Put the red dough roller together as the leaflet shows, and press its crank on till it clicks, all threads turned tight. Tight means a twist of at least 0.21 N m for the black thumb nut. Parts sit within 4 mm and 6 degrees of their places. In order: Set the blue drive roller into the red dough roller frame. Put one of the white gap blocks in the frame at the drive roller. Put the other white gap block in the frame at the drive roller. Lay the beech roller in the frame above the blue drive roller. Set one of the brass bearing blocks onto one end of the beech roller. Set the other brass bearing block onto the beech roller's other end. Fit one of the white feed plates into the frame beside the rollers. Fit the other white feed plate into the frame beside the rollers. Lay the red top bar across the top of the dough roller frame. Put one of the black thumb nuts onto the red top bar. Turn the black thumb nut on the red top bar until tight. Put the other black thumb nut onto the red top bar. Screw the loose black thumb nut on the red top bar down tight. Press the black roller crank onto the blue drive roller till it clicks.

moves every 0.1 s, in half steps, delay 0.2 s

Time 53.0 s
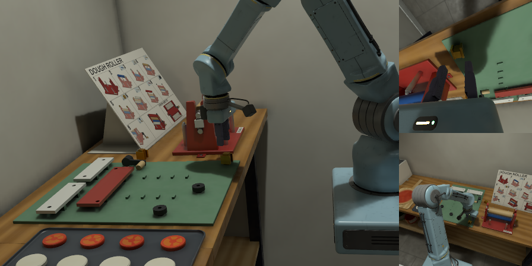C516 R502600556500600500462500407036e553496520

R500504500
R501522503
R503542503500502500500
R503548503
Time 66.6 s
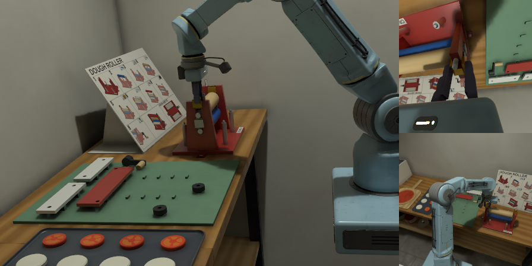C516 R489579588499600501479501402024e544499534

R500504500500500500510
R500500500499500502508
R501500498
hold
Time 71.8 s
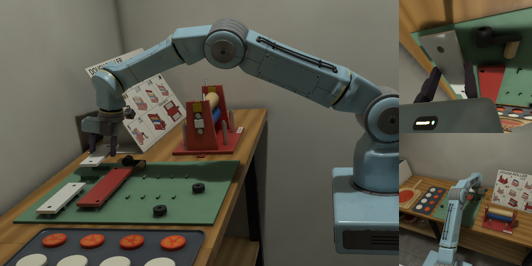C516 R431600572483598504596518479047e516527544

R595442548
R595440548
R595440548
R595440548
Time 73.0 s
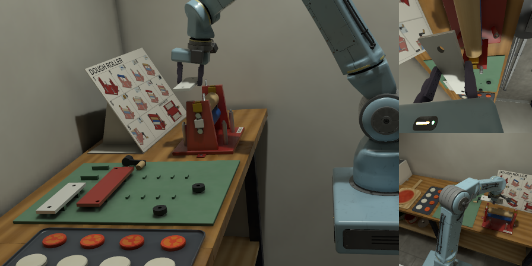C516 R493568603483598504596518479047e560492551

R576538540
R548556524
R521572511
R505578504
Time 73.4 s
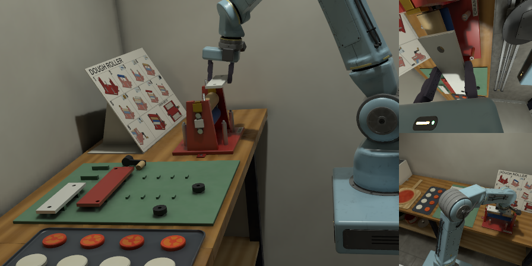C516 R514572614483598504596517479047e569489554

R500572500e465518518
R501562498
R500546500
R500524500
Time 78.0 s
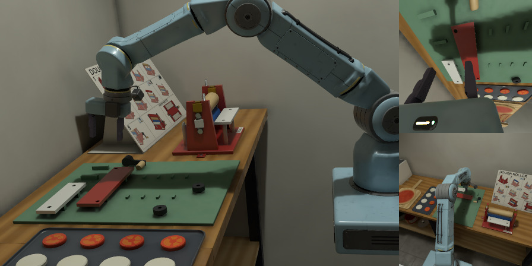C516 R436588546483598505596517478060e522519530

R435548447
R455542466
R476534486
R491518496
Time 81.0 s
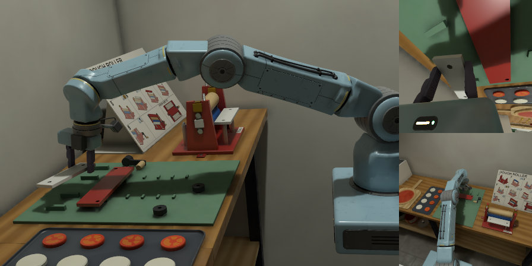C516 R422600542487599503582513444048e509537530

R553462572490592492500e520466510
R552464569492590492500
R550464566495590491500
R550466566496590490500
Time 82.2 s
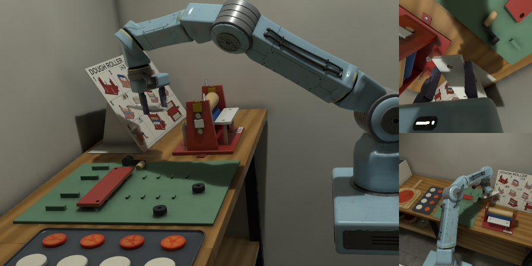C516 R456581587508600499414506450048e516526538

R550536568508568490500e481530520
R539542553505550493500e479534515
R521542528503528497500e484526507
R508536512503510499500
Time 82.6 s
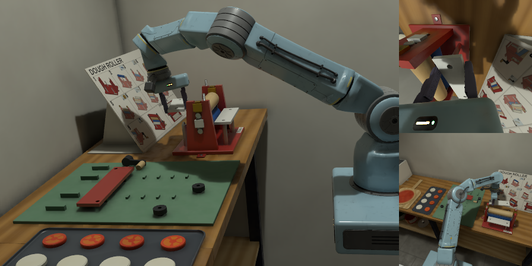C516 R469587604515599497401515509048e513531543

R501522503
hold
hold
hold
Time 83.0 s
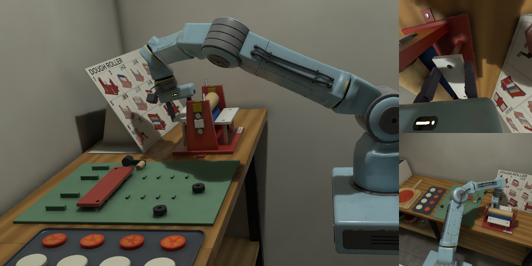C516 R471595608516599497404516521048e511535544

R500500500
R501504498499502497500
R503508497
R503510499
R500510500
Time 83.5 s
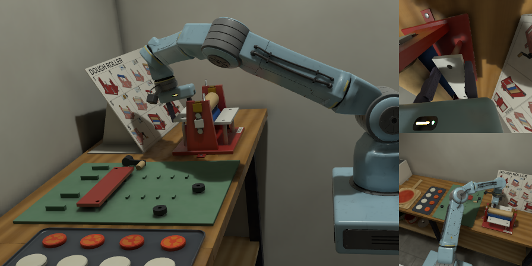C516 R472595608516599496404517522048e511535544

R500510500
R500510500500500500510
R500506500500500500504
hold
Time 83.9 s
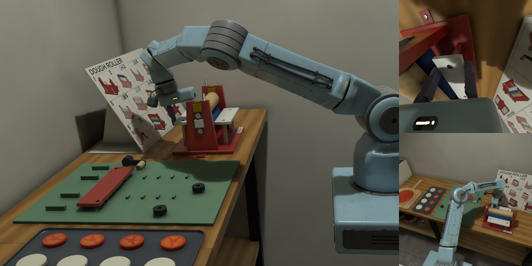C516 R472597607517599496404517522048e510536544

R500500500
hold
hold
hold
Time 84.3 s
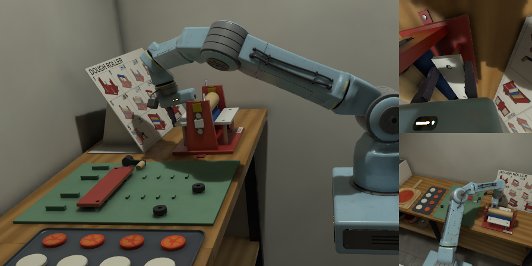C516 R472598607517598496404517522052e510537544

hold
hold
R497480501
R491458501500498500500
R485442494497490501500
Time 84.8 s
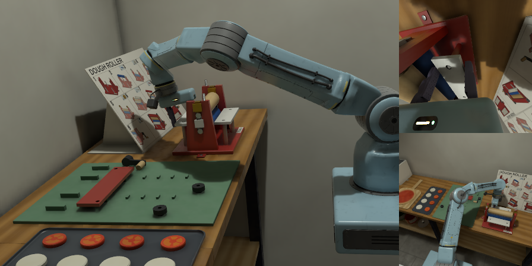C516 R471597608517599496404517522052e510536544

R476442484497478503500
R474462463494460504500
R472490443491440505500
R470508431491424507500e508482464
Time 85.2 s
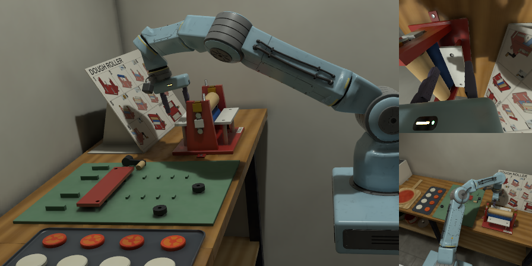C516 R468586605516599496402516509052e513532546

R469516429490412509516e510482465
R471518429488408508500e511480472
R474516433490408509500
R474516437492408508500
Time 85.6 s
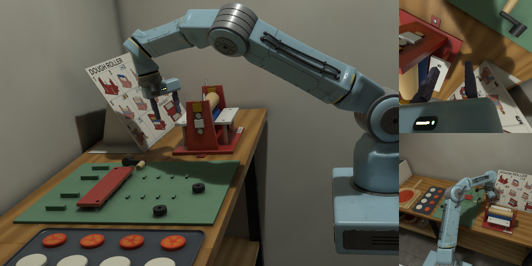C516 R461588590513599497414510450055e515528540

R474516437492406508500
R475514440492408508500
R476514438493408506500
R475516440495410507500e505496489
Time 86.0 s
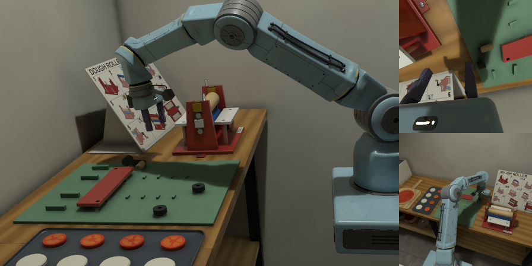C516 R454592574508600499477500403068e519522536

R473516439495408507500e503498488
R475516435495408507500e502498490
R474516433497408507500
R471518429498408506500
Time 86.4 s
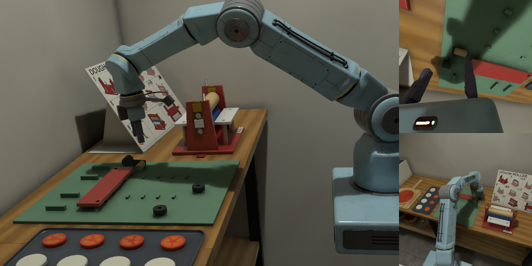C516 R449595562505600499538498407068e519522534

R470516427500410506500
R473518430500422504500
R478518439500438504500
R484524461499460502500
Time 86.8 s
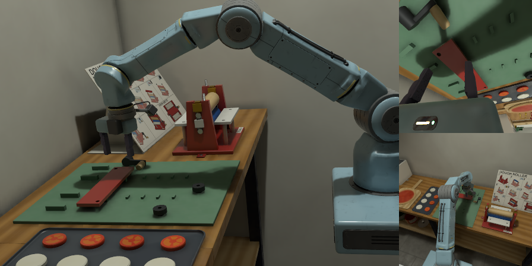C516 R443599546501600501588500453068e518523532

R491524481499480502500
R496516494
R501506498500498500500
hold
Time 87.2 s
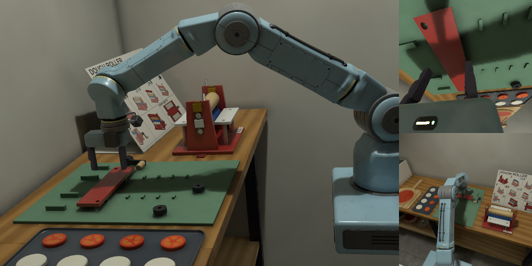C516 R439603539499600501598501479068e516526530

R500500500
R500502500
R500516500500502500500
R500534500
R497538501
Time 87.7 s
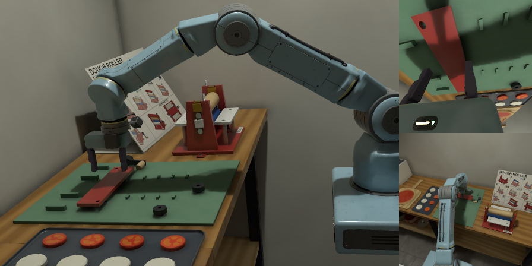C516 R440604539499600501598501479068e516526530

R495532502
R497520501
hold
hold
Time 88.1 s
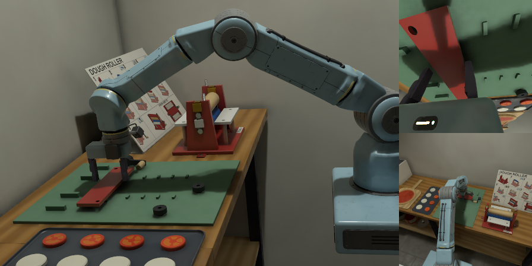C516 R439612539499600501598501478068e514530531

R500498500500500500479
hold
hold
hold
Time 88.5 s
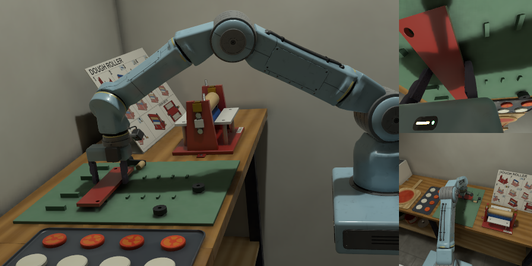C516 R439612539499600501598501478061e514530531

hold
hold
hold
hold
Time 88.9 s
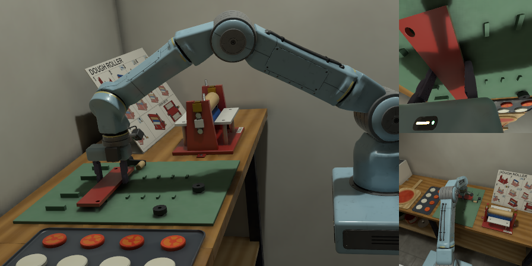C516 R439612539499600501598501478055e514530531

R501478503
R505456509
R521440528e526460506
R538438548e537448515
R553436565
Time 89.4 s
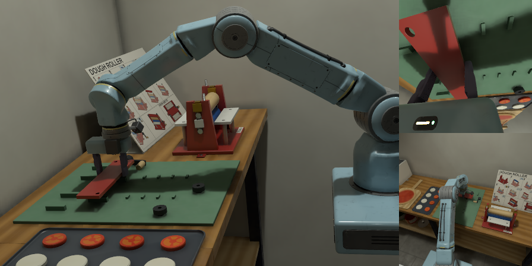C516 R441604542500600501598501478055e517525531

R562438580
R564436585
R563436582
R565438583
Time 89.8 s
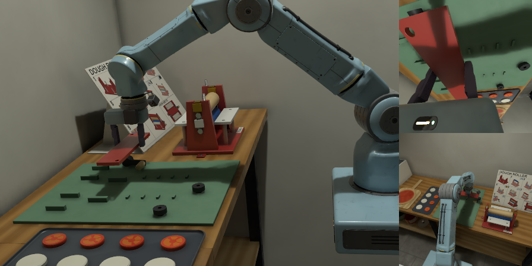C516 R454591558499600501598501478055e528512539

R566440586
R564448585
R567454588
R569462589e543474527
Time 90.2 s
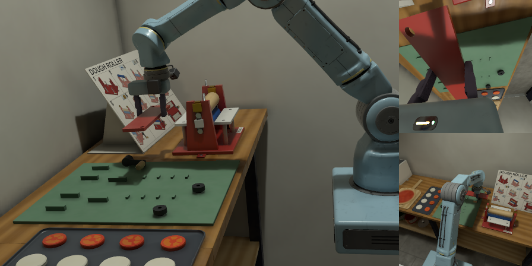C516 R467579574500600501598501478055e537504545

R572468593e541480528
R572474593e537484531
R573478595
R574480593
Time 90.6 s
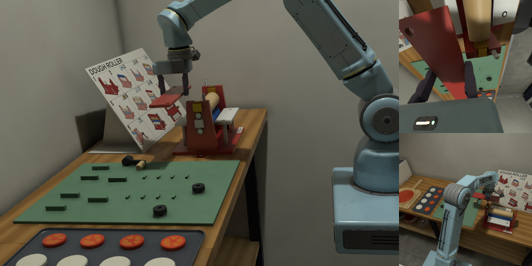C516 R485571597500600501598500478055e549498553

R569484589
R560488579
R548496561
R527514533
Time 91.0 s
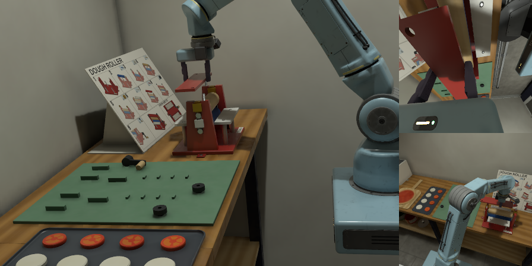C516 R500568617500600501598500478055e556496561

R512526514
R501520503
R500504500
hold
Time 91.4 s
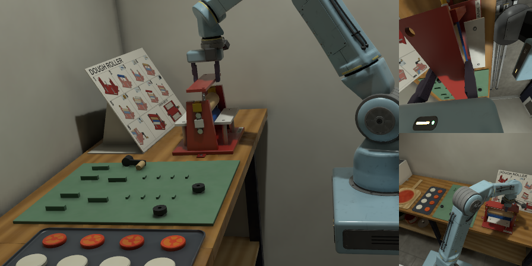C516 R504572621500600501598500478055e556497563

hold
R500498500497500501500
R497502501
R497508501497498501500
R498510499
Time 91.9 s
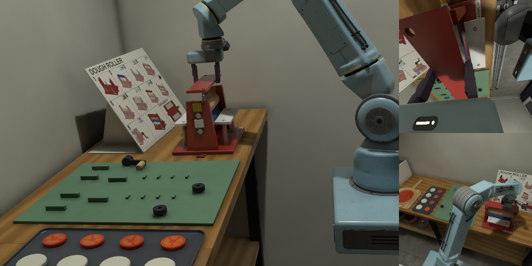C516 R504572621500600501598500478055e556497564

R500510500
R500510500
R500510500
R500510500
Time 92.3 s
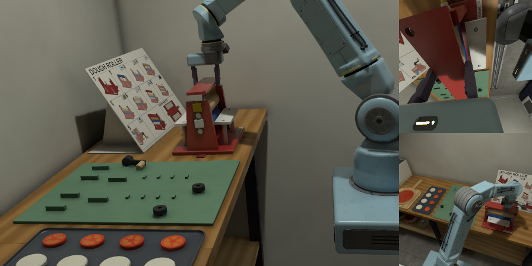C516 R503574622500600500598500479055e555498565

R500510500
R500508500
R500510500500500500510
R503506499500500500507
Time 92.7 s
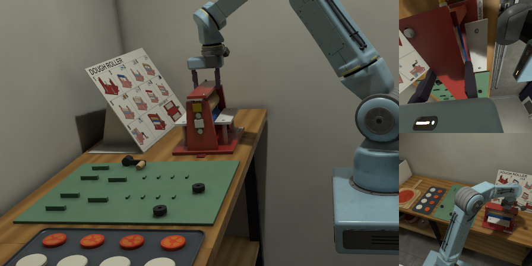C516 R503577622500600500598500479055e554498565

hold
hold
hold
hold
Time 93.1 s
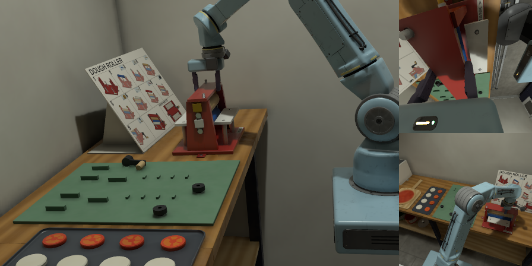C516 R504578622500600500598500479056e554498565

hold
hold
hold
R502484496
R501468487
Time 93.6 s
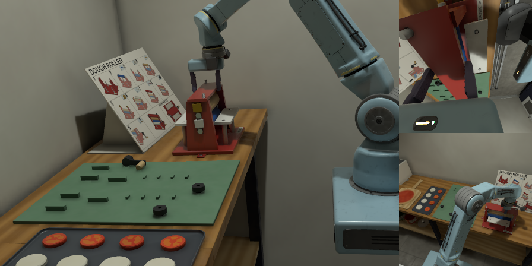C516 R504578621500600500598500479063e554498565

R494466463
R483476437500498500500
R477482410502496501500
R473482393502494501477
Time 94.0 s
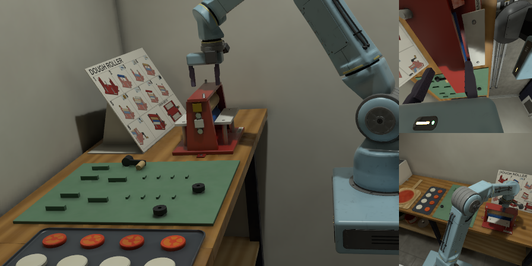C516 R503572616500600500598500479063e557496562

R471486386500494500500e513484447
R469492386498494499500
R468496383500494500500
R469500386500494500500
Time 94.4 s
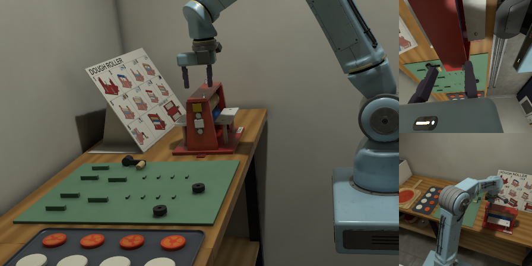C516 R497569592499600500599501483049e561492551

R471506386500492500500
R469512386500492500500
R470520388500492500500
R472528391500492500500
